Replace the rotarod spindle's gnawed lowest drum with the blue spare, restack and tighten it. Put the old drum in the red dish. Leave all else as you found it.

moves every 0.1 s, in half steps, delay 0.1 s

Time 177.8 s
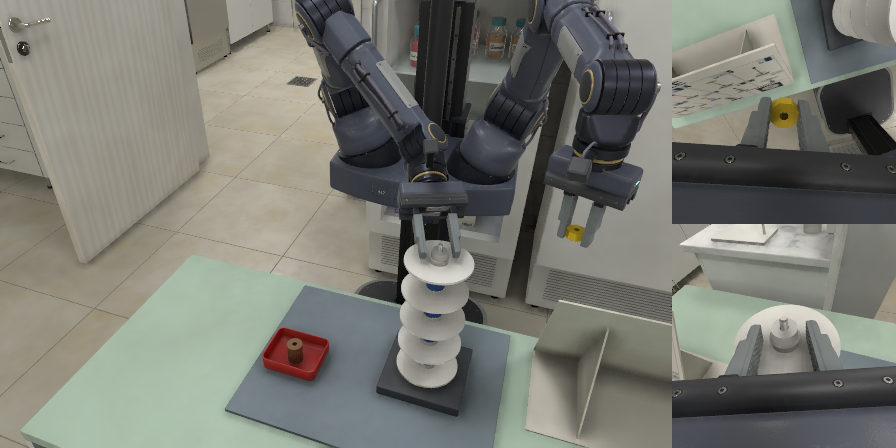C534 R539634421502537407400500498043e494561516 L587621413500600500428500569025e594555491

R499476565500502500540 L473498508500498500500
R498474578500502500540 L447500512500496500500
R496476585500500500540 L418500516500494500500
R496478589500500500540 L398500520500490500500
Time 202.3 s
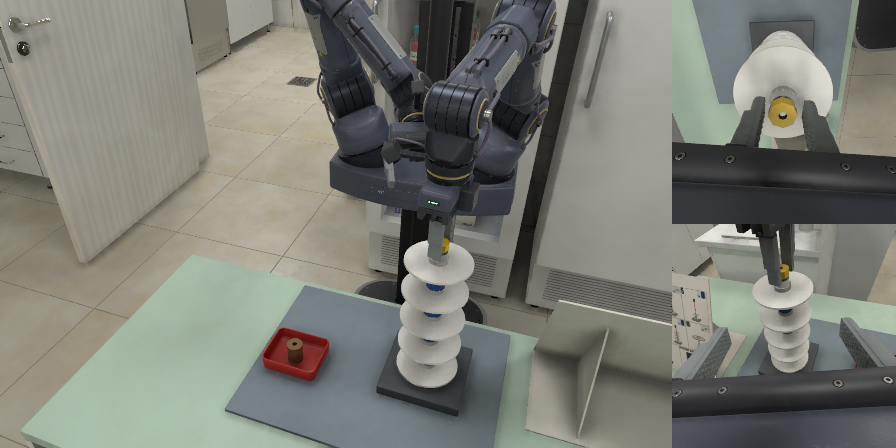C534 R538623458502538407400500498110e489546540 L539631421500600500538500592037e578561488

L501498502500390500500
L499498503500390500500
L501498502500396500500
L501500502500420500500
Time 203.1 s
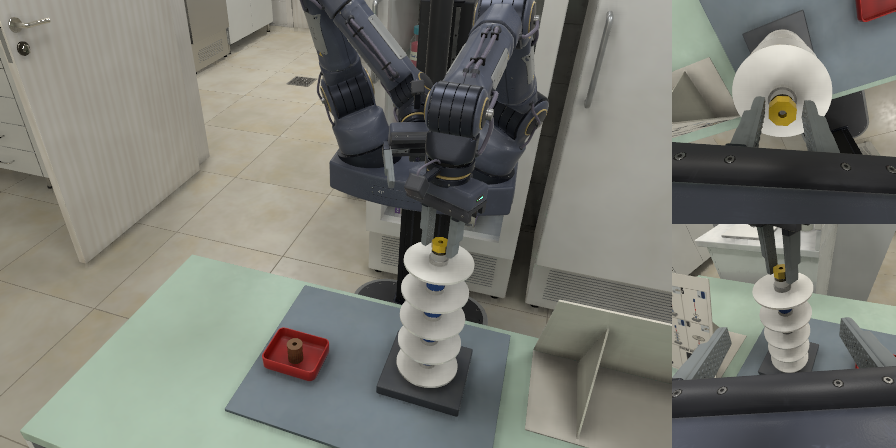C534 R538623458502538407400500498110e489546541 L539631421499600500429499571037e572561491

hold
L500498504500500500500
hold
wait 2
L500498504500546500500
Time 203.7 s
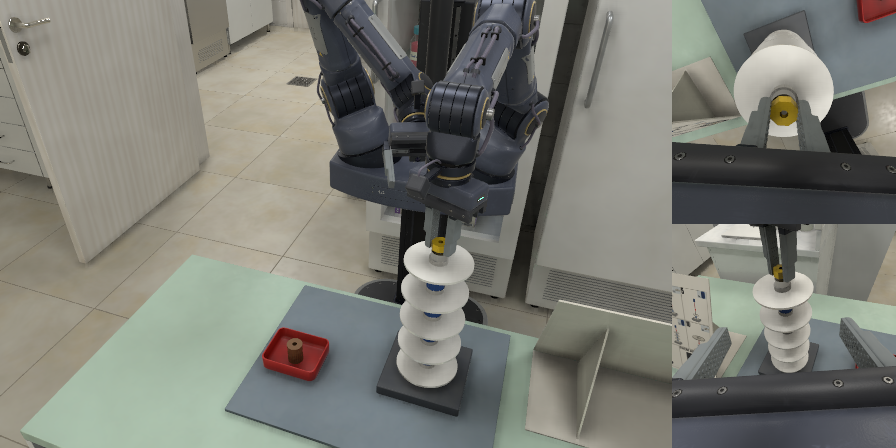C534 R538623458502538407400500498110e489546541 L539631421500600500429500570025e572561491

L500498504500592500500
L500498504500610500500
L500500504500612500500
L500500504500612500500
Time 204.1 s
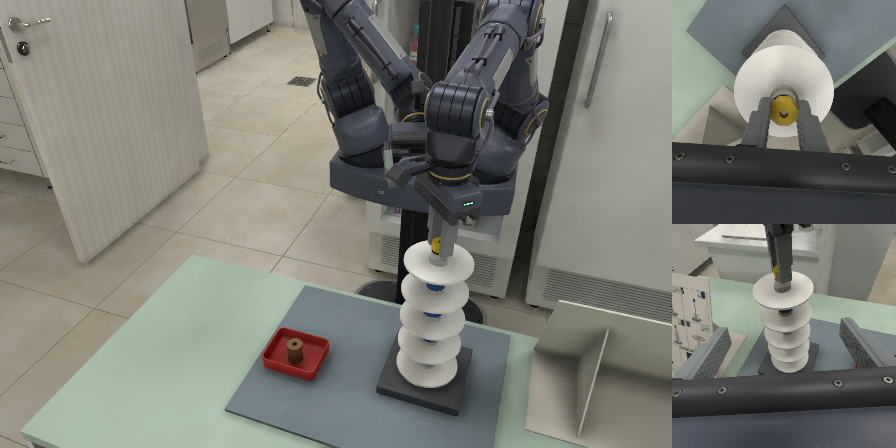C534 R538623458502538407400500498110e489546541 L539631421500600500474500597025e574561490

L500500504500612500500
L500500504500612500500
L500500504500610500500
L500500504500612500500
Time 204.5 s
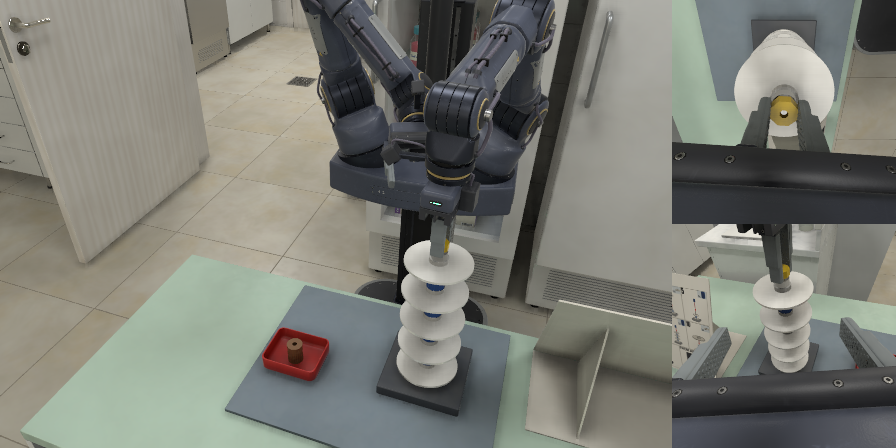C534 R538623458502538407400500498110e489546541 L539631421500600500552500585025e578561488

L500500504500614500500
L500500504500612500500
L500500504502612499500
L500500504502612499500
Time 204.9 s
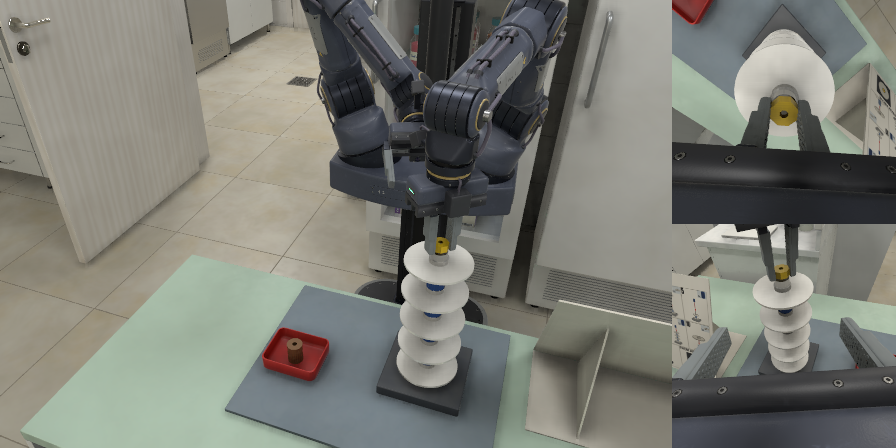C534 R538623458502538407400500498110e489546541 L539631421500600500598500519025e582562486

L500500504502614499500
L500500504502612499500
L500500504500612500500
L500500504500612500500
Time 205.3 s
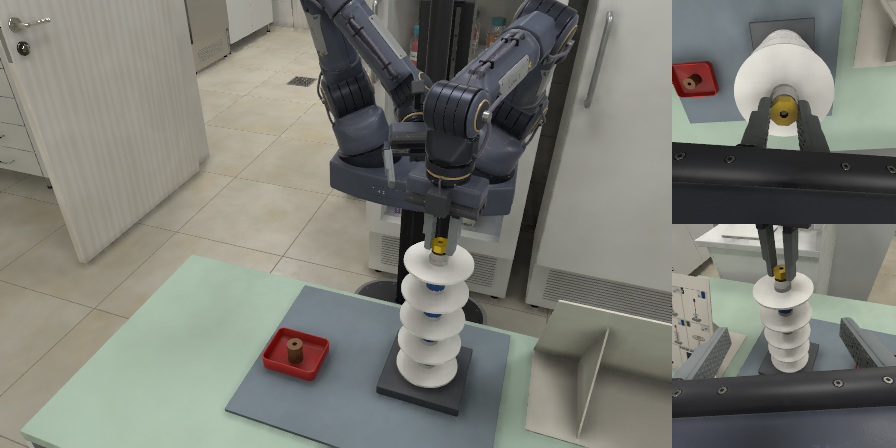C534 R538623458502538407400500498110e489546541 L539631421500600500581500442025e586563483

L500500504500608500500
L500500504500608500500
L500500504500608500500
L500500504500610500500
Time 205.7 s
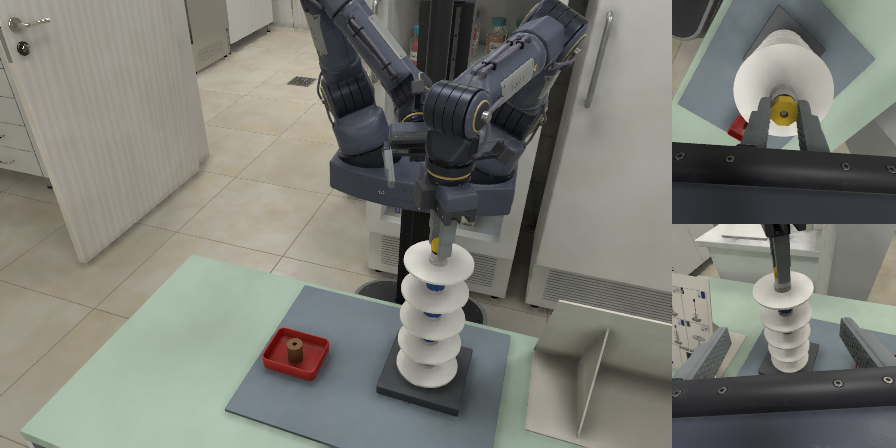C534 R538623458502538407400500498110e489546541 L539631421500600500512500401025e589565481

L500500504500608500500
L500500504500608500500
L500500504500610500500e513518484
L500500504500608500500
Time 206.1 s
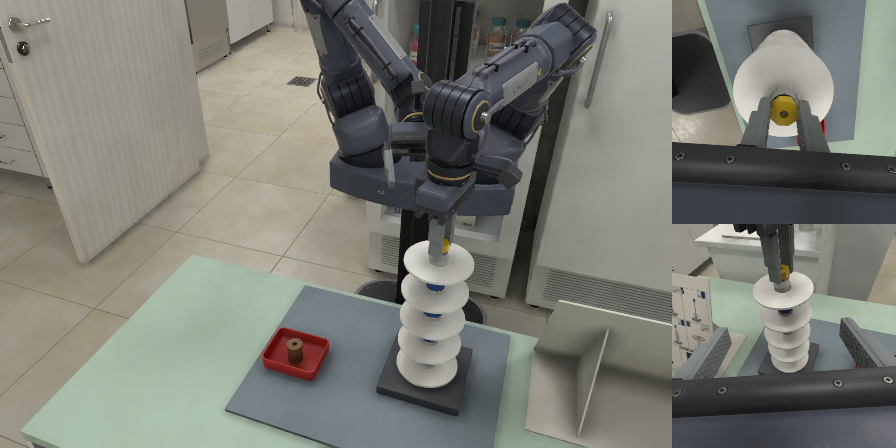C534 R538623458502538407400500498110e489546541 L539631421500600500435500424025e592567479

L500500504500604500500
L500500504500582500500
L500500504500556500512
L500500504500528500500
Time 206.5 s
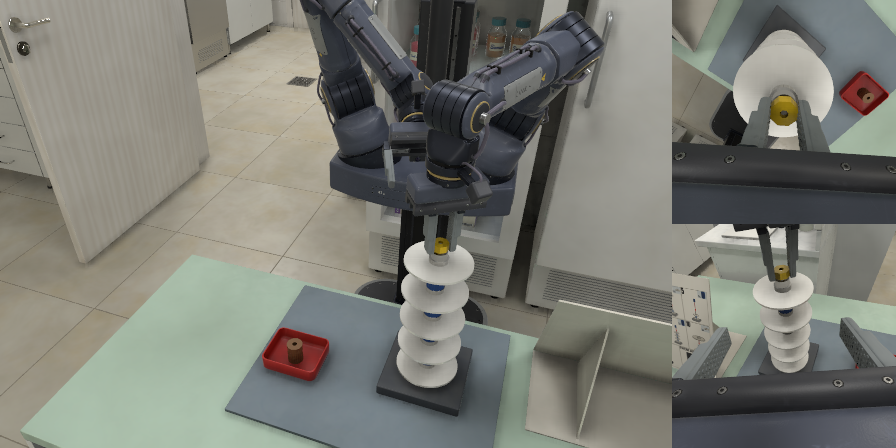C534 R538623458502537407400500498110e489547541 L539631421500600500401500487025e595569476

L500498504500510500500
L499498503500502500500
hold
hold
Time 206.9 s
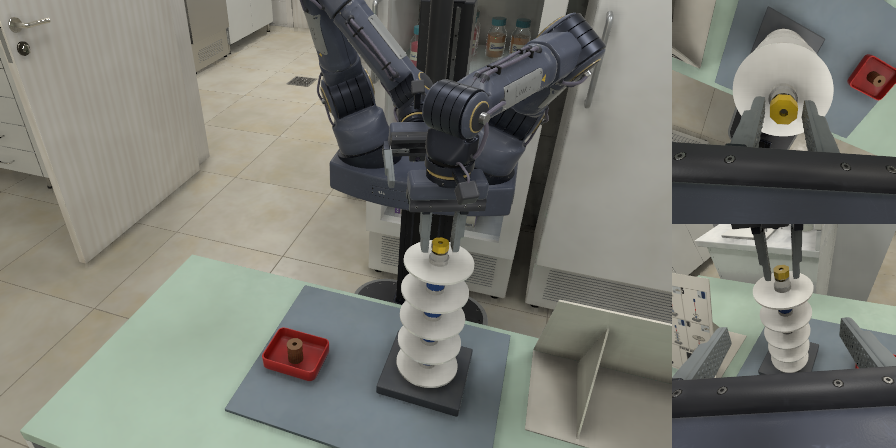C534 R538623458502537407400500498110e489547541 L539631421500600500400500500037e595570476

hold
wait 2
L501500502500454500500
L501500502500410500500
L500498504500394500500
